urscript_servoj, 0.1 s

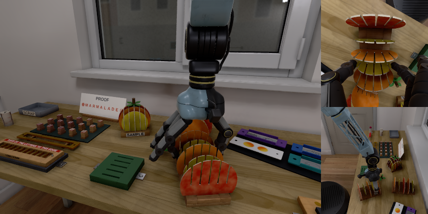R joints 63 51 22 110 -39 27 -100, 489 -438 70, 0 0 -100, 4 100 0, 95, tips 0 -62 176, 30 116 164, 0 57 178, -30 113 166. Torso joints 597. Camera 87 -297 344, 93 -10 -34, -11 -99 0
servoj([1.0946, 0.8836, 0.3783, 1.9185, -0.6863, 0.4742, -1.7435])
rq_move(95)
set_thumb([0.000, -0.062, 0.176])
set_index([0.030, 0.116, 0.164])
set_middle([0.000, 0.057, 0.178])
set_ring([-0.030, 0.113, 0.166])
set_torso([0.597])

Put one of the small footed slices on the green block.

servoj([1.1097, 0.8577, 0.3982, 1.9252, -0.6720, 0.4969, -1.7566])
rq_move(120)
set_thumb([0.000, -0.059, 0.176])
set_index([0.030, 0.112, 0.167])
set_middle([0.000, 0.053, 0.178])
set_ring([-0.030, 0.110, 0.168])
